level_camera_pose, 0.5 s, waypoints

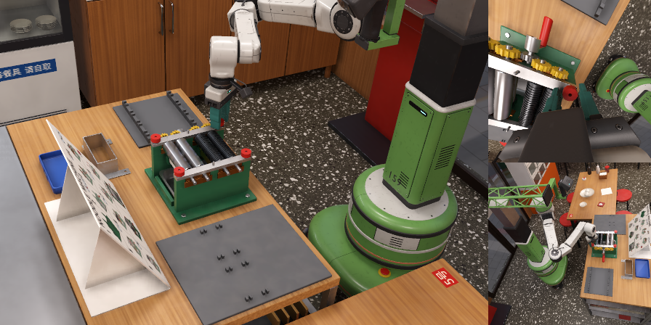R -9 981 1455, 0 100 0, 47 0 89, 36. Base. Camera 1953, 4 61 79, 100 -6 0
R498745614500600500547500589036 B500500500

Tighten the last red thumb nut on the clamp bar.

R498745614500600500437500577036
